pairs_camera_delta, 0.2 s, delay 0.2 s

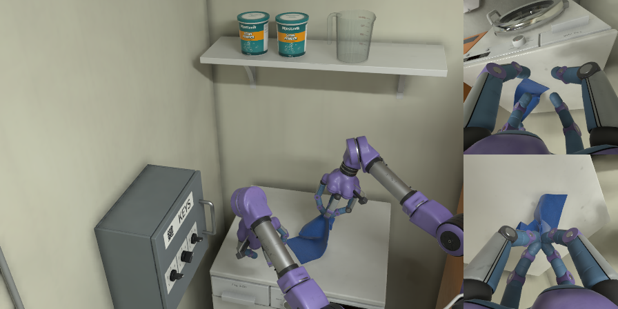R 339 206 1739, -27 82 50, -92 -38 12, 6, tips 0 -14 176, 12 2 175, 1 11 174, -8 -2 172. L 111 310 1596, 23 65 72, -94 35 -1, 60, tips 0 40 179, 40 0 179, 0 -40 179, -40 0 179. Camera 2087, -6 -86 -51

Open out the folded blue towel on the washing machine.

R: position x=+36 y=+41 z=+27 rotation rx=-0.1 ry=+2.1 rz=-3.5 grip=-6 thumb thumb_x=+0 thumb_y=+10 thumb_z=-7 index index_x=-17 index_y=-2 index_z=-11 middle middle_x=-1 middle_y=-16 middle_z=-10 ring ring_x=+13 ring_y=+2 ring_z=-8 | L: position x=+0 y=+0 z=+0 grip=+1 index index_x=+1 index_y=+0 index_z=+0 middle middle_x=+0 middle_y=+0 middle_z=+0 ring ring_x=+0 ring_y=+0 ring_z=+0
